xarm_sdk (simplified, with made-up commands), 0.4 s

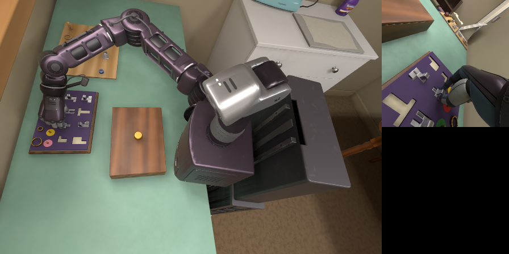R 510 -73 836, 15 3 -99, -16 99 1, 3, tips 12 28 105, 13 50 106, 5 37 59, -8 34 53, -18 33 48. Base. Camera 195 201 1490, -16 -47 -87, -97 -9 23
arm.set_servo_cartesian([510.5, -72.7, 836.4, 179.7, 8.6, -170.9])
arm.set_gripper_position(33)
arm.move_thumb(12.1, 27.6, 104.6)
arm.move_index(13.2, 49.7, 105.9)
arm.move_middle(5.0, 37.0, 59.4)
arm.move_ring(-8.5, 33.8, 52.6)
arm.move_little(-18.2, 32.9, 47.7)
base.move(0.0, 0.0, 0.0)

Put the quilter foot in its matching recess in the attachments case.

arm.set_servo_cartesian([510.6, -76.9, 850.2, 179.8, 8.3, -171.9])
arm.set_gripper_position(101)
arm.move_thumb(12.2, 23.9, 104.7)
arm.move_index(12.1, 55.8, 105.9)
arm.move_middle(5.0, 37.0, 60.9)
arm.move_ring(-8.5, 33.8, 54.6)
arm.move_little(-18.2, 32.9, 48.7)
base.move(-0.1, -0.1, 0.0)
